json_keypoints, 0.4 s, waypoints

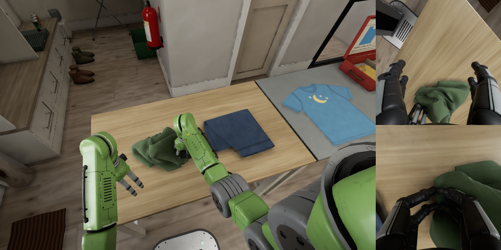R 510 -108 839, 1 0 -100, 0 100 0, 0, tips 18 -10 143, 18 4 142, -18 8 143, -18 -7 143. L 406 165 951, 0 0 -100, 77 64 0, 126, tips 18 74 147, 18 -74 147, -18 -74 147, -18 74 147. Base. Camera 104 -18 1650, 57 -15 -81, -25 -97 0
{"right": {"points": [509.4, -108.8, 958.7, 510.3, -118.3, 838.7, 510.3, -98.3, 838.8], "thumb": [18.4, -9.5, 143.3], "index": [18.4, 4.1, 141.8], "middle": [-18.4, 8.0, 142.7], "ring": [-18.4, -7.1, 142.8]}, "left": {"points": [405.7, 165.2, 1070.8, 462.0, 211.7, 950.8, 349.7, 118.2, 950.8], "thumb": [18.4, 74.0, 146.6], "index": [18.4, -74.1, 146.5], "middle": [-18.4, -74.1, 146.5], "ring": [-18.4, 74.1, 146.5]}, "base": [0.0, 0.0, 0.000]}

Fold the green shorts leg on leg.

{"right": {"points": [509.2, -107.8, 956.2, 510.2, -117.4, 836.1, 510.2, -97.4, 836.2], "thumb": [18.5, -4.8, 142.5], "index": [18.4, -2.0, 140.0], "middle": [-18.4, -1.2, 139.8], "ring": [-18.4, 2.8, 140.0]}, "left": {"points": [405.4, 165.1, 1070.9, 461.7, 211.7, 950.9, 349.5, 118.1, 950.9]}, "base": [0.1, 0.0, 0.000]}
